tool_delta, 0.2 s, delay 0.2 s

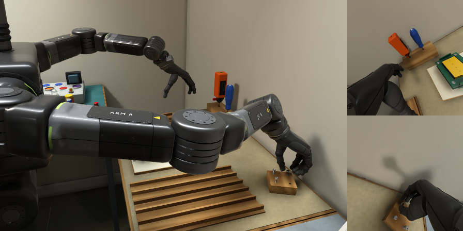R 344 473 653, 0 100 0, 100 0 1, 16, tips 15 31 124, 21 62 126, 4 63 125, -12 63 122, -28 65 110. L 27 387 1050, 0 100 -1, -90 -1 -44, 96, tips 15 21 119, 21 -113 120, 3 -99 125, -13 -114 118, -28 -111 97. Base. Camera 529, 0 42 91, 100 0 0

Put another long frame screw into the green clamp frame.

R500500506500500500499t500500500i500500499m500500501r500500500l500500500 L500500500t500500500m500500500r500500500l499499499 B500500500
